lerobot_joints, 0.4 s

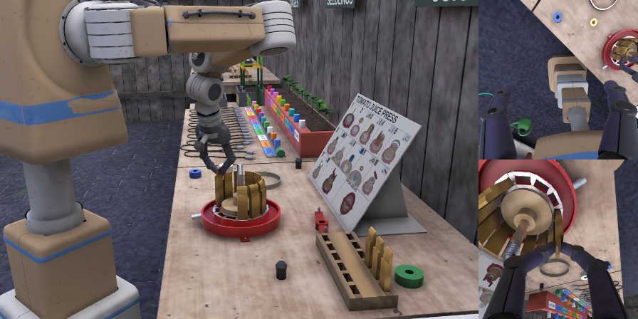R joints 92 32 -111 121 -63 -26 70, 369 -184 138, 29 12 -95, -27 96 4, 0, tips 0 -9 145, 0 8 146. L joints 142 -1 -125 81 -64 56 -101, 396 104 422, 0 0 -100, 0 -100 0, 126, tips 0 75 146, 0 -74 147. Torso joints 588. Base. Camera -453 -960 533, 72 62 -31, 65 -76 -2
{"right_j1.pos": 91.6, "right_j2.pos": 31.6, "right_j3.pos": -110.9, "right_j4.pos": 121.3, "right_j5.pos": -63.4, "right_j6.pos": -26.0, "right_j7.pos": 69.9, "right_grip.pos": 0, "right_thumb_x.pos": 0.0, "right_thumb_y.pos": -9.1, "right_thumb_z.pos": 145.1, "right_index_x.pos": 0.0, "right_index_y.pos": 7.7, "right_index_z.pos": 146.0, "left_j1.pos": 142.3, "left_j2.pos": -1.2, "left_j3.pos": -124.8, "left_j4.pos": 81.0, "left_j5.pos": -64.5, "left_j6.pos": 56.5, "left_j7.pos": -101.4, "left_grip.pos": 100, "left_thumb_x.pos": 0.0, "left_thumb_y.pos": 74.6, "left_thumb_z.pos": 146.0, "left_index_x.pos": 0.0, "left_index_y.pos": -74.0, "left_index_z.pos": 146.6, "t1.pos": 588.4, "forward.pos": 0.0, "left.pos": 0.0, "turn_left.pos": 0.0}

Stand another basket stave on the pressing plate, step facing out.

{"right_j1.pos": 89.9, "right_j2.pos": 31.3, "right_j3.pos": -111.4, "right_j4.pos": 120.1, "right_j5.pos": -62.4, "right_j6.pos": -27.4, "right_j7.pos": 68.7, "right_grip.pos": 0, "right_thumb_x.pos": 0.0, "right_thumb_y.pos": 9.9, "right_thumb_z.pos": 135.1, "right_index_x.pos": 0.0, "right_index_y.pos": -21.7, "right_index_z.pos": 127.8, "left_j1.pos": 142.3, "left_j2.pos": -1.2, "left_j3.pos": -124.8, "left_j4.pos": 81.0, "left_j5.pos": -64.5, "left_j6.pos": 56.5, "left_j7.pos": -101.4, "left_grip.pos": 100, "left_thumb_x.pos": 0.0, "left_thumb_y.pos": 74.6, "left_thumb_z.pos": 146.0, "left_index_x.pos": 0.0, "left_index_y.pos": -74.0, "left_index_z.pos": 146.6, "t1.pos": 588.4, "forward.pos": 0.0, "left.pos": 0.0, "turn_left.pos": 0.0}
